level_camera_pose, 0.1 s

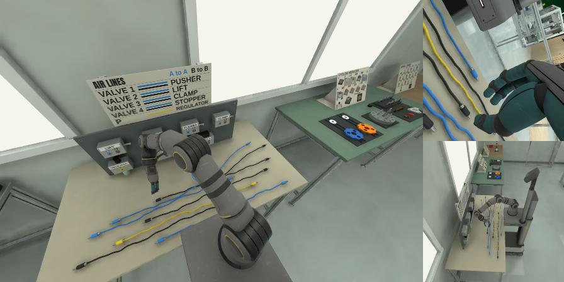R -266 616 297, -24 94 -22, 43 -10 -90, 23, tips 12 21 104, 20 57 105, 5 57 105. Base. Camera 759, 0 72 69, 100 0 0
R433654324476594478543490410023t500500500i500500500m500500500 B500500500

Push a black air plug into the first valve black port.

R433656324476594478543490410024
